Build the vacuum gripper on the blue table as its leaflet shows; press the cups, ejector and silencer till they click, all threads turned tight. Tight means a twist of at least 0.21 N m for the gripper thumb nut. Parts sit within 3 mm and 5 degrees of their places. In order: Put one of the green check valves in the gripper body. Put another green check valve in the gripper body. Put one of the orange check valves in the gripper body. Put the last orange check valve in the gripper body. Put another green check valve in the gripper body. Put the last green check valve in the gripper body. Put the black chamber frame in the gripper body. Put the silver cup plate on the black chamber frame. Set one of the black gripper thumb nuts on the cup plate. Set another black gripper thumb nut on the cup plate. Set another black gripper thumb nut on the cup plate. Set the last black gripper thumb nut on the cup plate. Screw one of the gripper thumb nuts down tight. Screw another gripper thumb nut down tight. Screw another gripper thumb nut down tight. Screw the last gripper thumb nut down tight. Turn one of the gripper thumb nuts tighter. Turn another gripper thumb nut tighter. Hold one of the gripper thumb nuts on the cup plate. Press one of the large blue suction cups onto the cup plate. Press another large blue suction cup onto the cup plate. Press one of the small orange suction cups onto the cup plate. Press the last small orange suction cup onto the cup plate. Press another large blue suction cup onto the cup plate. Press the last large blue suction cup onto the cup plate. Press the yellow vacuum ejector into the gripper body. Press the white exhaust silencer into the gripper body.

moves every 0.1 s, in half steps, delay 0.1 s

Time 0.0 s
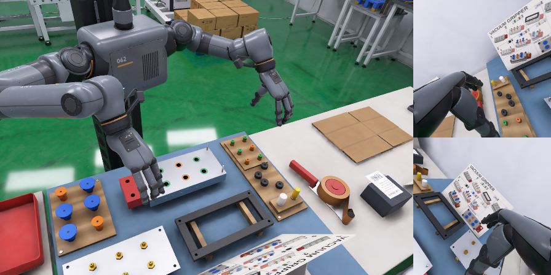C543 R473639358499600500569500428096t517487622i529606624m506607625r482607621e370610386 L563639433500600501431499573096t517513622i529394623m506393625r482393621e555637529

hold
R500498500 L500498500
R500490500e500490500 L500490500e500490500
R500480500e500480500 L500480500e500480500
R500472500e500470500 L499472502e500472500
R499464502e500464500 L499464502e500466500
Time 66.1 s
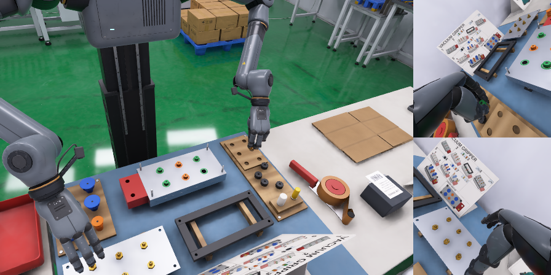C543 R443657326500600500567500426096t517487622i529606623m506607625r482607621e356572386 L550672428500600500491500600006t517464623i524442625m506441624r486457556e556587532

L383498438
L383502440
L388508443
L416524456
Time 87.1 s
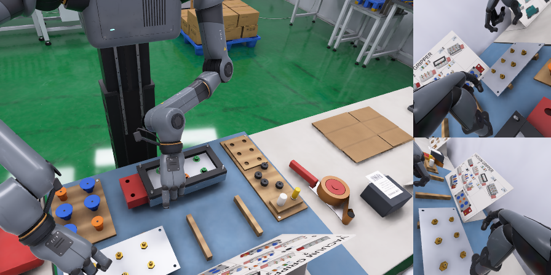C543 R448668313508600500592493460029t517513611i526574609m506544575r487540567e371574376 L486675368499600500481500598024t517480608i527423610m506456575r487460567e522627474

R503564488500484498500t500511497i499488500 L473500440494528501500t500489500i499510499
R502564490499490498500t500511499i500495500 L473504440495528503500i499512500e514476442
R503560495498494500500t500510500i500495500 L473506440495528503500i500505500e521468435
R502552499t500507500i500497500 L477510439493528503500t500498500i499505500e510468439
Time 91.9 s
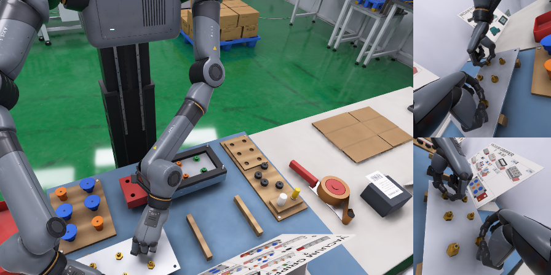C543 R448695311508600501595493469000t516535607i525555609m506544566r487541558e389597379 L474696342495600494522507597000t517464608i525445609m506456566r487459558e511615446

Li498523480m500499498r500499499
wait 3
R502500500
hold
hold
R502498500m500501499r500501499 L500500500
L500498500
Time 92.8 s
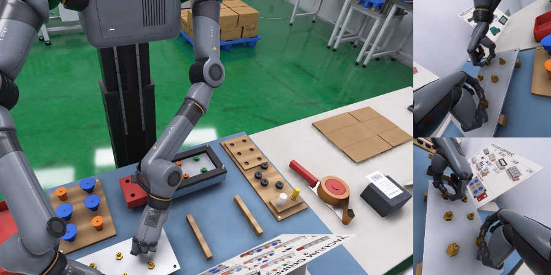C543 R448695311508600501595493469000t516535607i525555609m506544564r486542557e389597379 L474696342495600494522507597000t517464608i525444609m506455563r487458557e511615446

R502496500t503514493i499487492
R502494500t504517491i499485489 L500496500
R502490500t504519489i498483487 L500492500
R500488500t505522487i499481485 L498488501
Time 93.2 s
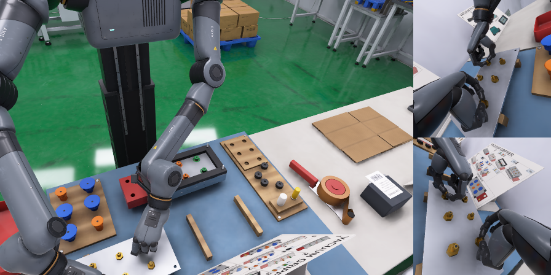C543 R449695311508600501595493469000t516535607i525555609m506545563r486543556e388597379 L474695341495600494522507597000t517464608i525444609m506455563r487458557e512615446

R500484500t505524485i498479483 L498482501
R500478502t506526482i498477480 L500478502
R500468502 L500468502
R501458504t506527482i498475479e471468491 L499458504
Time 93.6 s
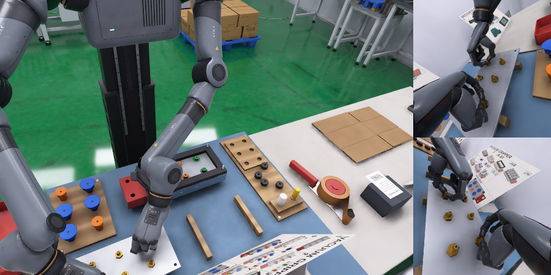C543 R449691311508600501595493469000t516536608i525555609m506545563r486543556e385594378 L474691342495600494522507597000t517464608i525444609m506455563r487458557e514616447

R504440509e460452489 L502442511
R508428520e454444487 L508430520
R515436540e452442495 L518436539
R523450559e462444495 L526452557e561506545
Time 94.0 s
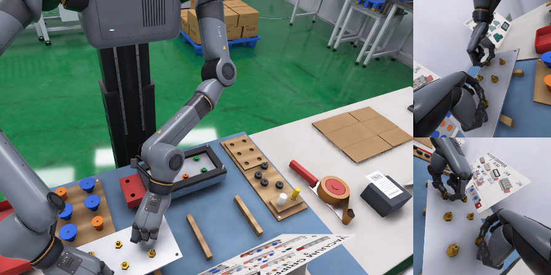C543 R450678315508600501595493469000t516536608i525555610m506545563r486543556e375583376 L476678346495600494522507597000t517464608i525444609m506455563r487458557e524616452

R527470570e474452496 L529472570e557508556
R530482573 L532484575e551510563
R531494577 L534494576e546510568
R531496577 L532500575e542506567
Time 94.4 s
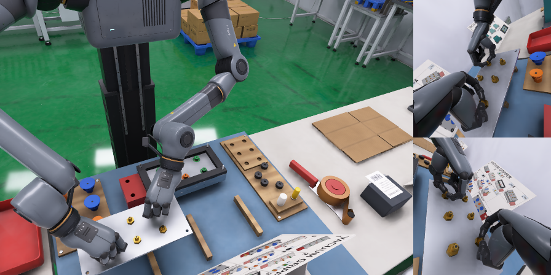C543 R457674330508600500595493469000t516536608i525555610m506545563r486543556e371575376 L483674361495600493522508597000t517463608i525444609m506455563r487458557e535619465

R531498579 L532500575e539500569
R531496577 L530498575e536496568
R531496577499498498500 L529498577e533492569
R534496576 L532498575500500500500e533490571
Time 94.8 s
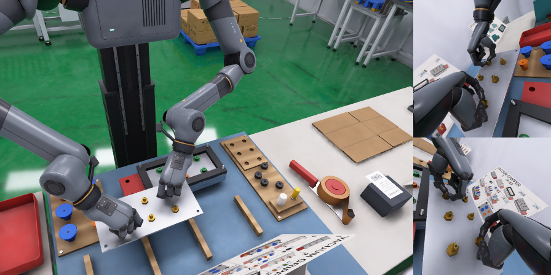C543 R463674346508600500595493469000t516536608i525555610m506545563r486543556e365585383 L489674377495600494522507597000t516464608i525444609m506455563r487458557e542618481

R534496576 L532500573e531486571
R532496573 L532500573t506474482i498524478r500499500e529480570
R530498573 L530498573
R530498575 L530500575
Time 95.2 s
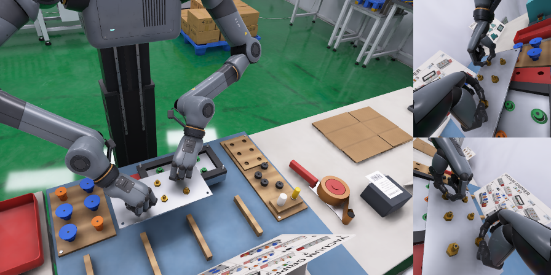C543 R471674362508600500595492470000t516536608i525555610m506545563r486543556e364594390 L496674393495600493522508597000t516464608i525444609m506455563r486457557e548615497

R530496575 L530500575
R531496577498500500500 L532498575
R532496575 L532498575
R530498573 L530500573
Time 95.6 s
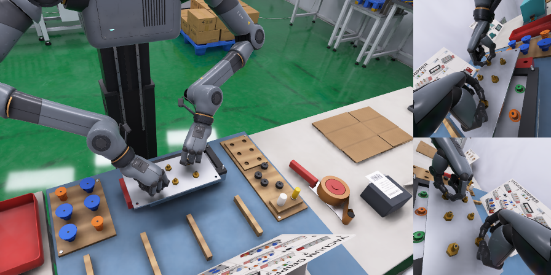C543 R478674378508600499595492469000t516536608i525555610m506545563r486543556e365604397 L503674409495600493522508597000t516464608i525444609m506455563r486457557e552607513

R527500568 L528502566
R523502559 L524504557
R516502539 L516504539
R508502518 L508504520
